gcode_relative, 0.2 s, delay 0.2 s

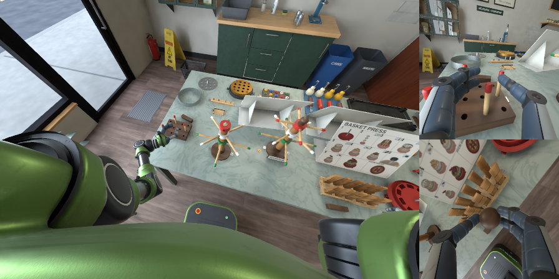R 269 -756 214, 51 -19 -84, -75 -57 -33, 28, tips 0 -23 145, 12 22 146, -12 22 146. L 580 356 129, 94 -33 -2, -33 -94 0, 31, tips 0 24 145, 12 -24 147, -12 -23 146. Base. Camera 98 12 898, 49 10 -86, 20 -98 0

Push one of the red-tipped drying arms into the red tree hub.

T1 G91 G1 X0.0 Y0.0 Z0.0 A0.0 B0.0 C0.0 S12.6
T2 G91 G1 X0.1 Y0.7 Z-7.5
